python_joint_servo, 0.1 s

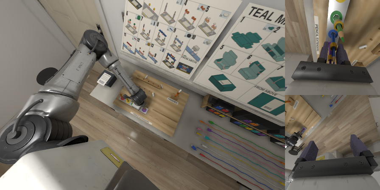R joints 114 73 -72 130 -55 115 -90, 300 -330 596, 0 0 -100, -39 -92 0, 94. L joints 84 35 -131 122 57 -57 -163, 339 164 125, 0 0 -100, 99 12 0, 25. Torso joints 550. Base. Head 37 69. Camera 205 34 813, 29 22 -93, 60 -80 0
right.servo_j([1.998, 1.270, -1.254, 2.273, -0.960, 2.012, -1.574])
right.gripper.move(0.094)
left.servo_j([1.457, 0.602, -2.293, 2.130, 0.999, -0.995, -2.853])
left.gripper.move(0.025)
torso.move(0.550)
base.move(0.000, 0.000, 0.000)
head.move(0.645, 1.201)

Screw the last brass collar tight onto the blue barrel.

right.servo_j([1.998, 1.270, -1.254, 2.275, -0.959, 2.010, -1.573])
left.servo_j([1.425, 0.639, -2.248, 2.136, 0.995, -1.030, -2.670])
